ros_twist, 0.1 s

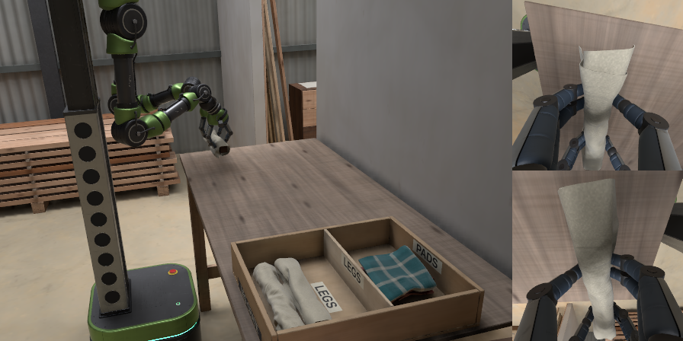R 403 -33 99, -1 11 -99, -100 -6 1, 29, tips 0 -24 145, 12 21 147, -12 22 147. L 393 79 100, 0 -11 -99, 100 6 -1, 26, tips 0 25 145, 12 -18 147, -12 -19 147. Base. Camera 101 -1943 685, 22 91 -35, 97 -25 -4

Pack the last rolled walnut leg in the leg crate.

right_twist: {linear: {x: 0.053, y: -0.065, z: 0.062}, angular: {x: -0.06, y: -0.05, z: -0.11}}
right_gripper: {position: 0.014}
right_thumb: {thumb_x: 0.000, thumb_y: 0.000, thumb_z: 0.000}
right_index: {index_x: 0.000, index_y: 0.000, index_z: 0.000}
right_middle: {middle_x: 0.000, middle_y: 0.000, middle_z: 0.000}
left_twist: {linear: {x: 0.061, y: -0.063, z: 0.073}, angular: {x: 0.01, y: -0.02, z: -0.10}}
left_gripper: {position: 0.012}
left_thumb: {thumb_x: 0.000, thumb_y: 0.000, thumb_z: 0.000}
left_index: {index_x: 0.000, index_y: 0.000, index_z: 0.000}
left_middle: {middle_x: 0.000, middle_y: 0.000, middle_z: 0.000}
cmd_vel: {linear: {x: 0.000, y: 0.000}, angular: {z: 0.00}}
